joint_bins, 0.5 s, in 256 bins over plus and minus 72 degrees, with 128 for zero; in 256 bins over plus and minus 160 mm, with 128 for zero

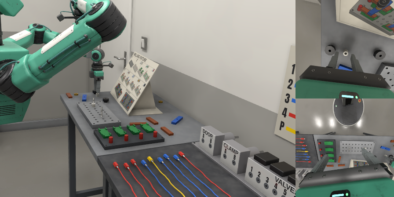R joints 137 40 -95 118 -46 96 -101, 376 -136 336, 0 0 -100, 0 100 0, 110. L joints 108 40 -119 89 105 -74 32, 650 267 41, 0 0 -100, -20 -98 0, 40. Torso joints 601. Base. Camera -182 -1364 549, 57 77 -29, 81 -58 6

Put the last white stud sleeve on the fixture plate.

128 128 128 128 128 128 128 255 125 126 125 128 127 133 129 94 129 128 128 128
